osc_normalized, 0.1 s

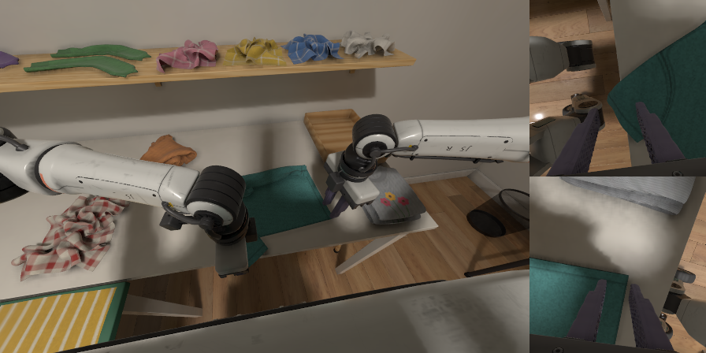R 366 -241 830, 2 -2 -100, -99 -14 -1, 32. L 271 29 836, -2 0 -100, 100 2 -2, 51. Base. Head -9 51. Camera 145 -12 1284, 62 -10 -78, -15 -99 0

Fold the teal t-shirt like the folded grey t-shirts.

[-0.005, -0.001, -0.019, 0.004, 0.005, -0.011, 0.50, -0.011, -0.003, -0.025, -0.008, 0.000, 0.010, 0.20, 0.000, 0.000, 0.000, 0.000, 0.000]
